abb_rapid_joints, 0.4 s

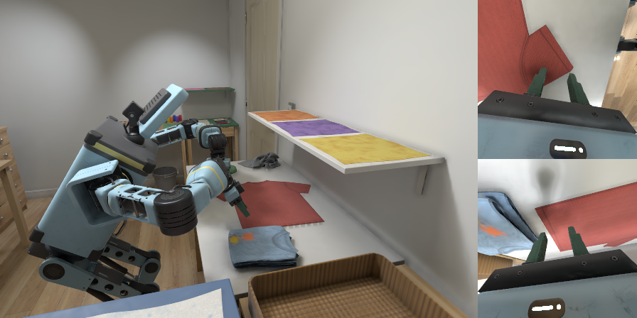R joints 138 55 -97 124 -113 79 -104, 547 -237 71, 53 -3 -85, 6 100 0, 42. L joints 137 23 -94 100 101 -88 -32, 494 59 63, 0 0 -100, -94 33 0, 42. Torso joints 274. Base. Camera 317 -1131 598, 21 92 -33, 97 -23 -1
T_ROB_R: MoveAbsJ [137.7,54.6,-97.5,124.0,-113.2,79.1,-104.4], vmax, fine, tool0;
T_ROB_R: g_MoveTo 42.0;
T_ROB_L: MoveAbsJ [137.3,22.6,-94.3,100.5,101.0,-88.4,-32.2], vmax, fine, tool0;
T_ROB_L: g_MoveTo 42.0;
Set_torso [274.1];
Set_base [0.0,0.0,0.0];

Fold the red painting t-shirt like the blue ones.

T_ROB_R: MoveAbsJ [130.6,55.8,-98.5,127.3,-124.6,76.9,-99.8], vmax, fine, tool0;
T_ROB_L: MoveAbsJ [133.1,22.6,-96.0,101.3,96.7,-85.9,-30.9], vmax, fine, tool0;
Set_torso [276.7];
Set_base [0.0,0.1,0.0];
